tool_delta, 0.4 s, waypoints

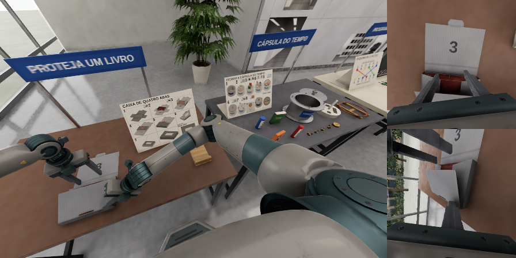R -378 635 137, -72 64 -26, 60 77 22, 0. L -507 623 251, 0 100 0, 84 0 54, 78. Base. Camera 689, 0 74 67, 100 0 0

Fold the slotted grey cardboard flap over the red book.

R501508506500500500501 L610526504500500460463 B500500500
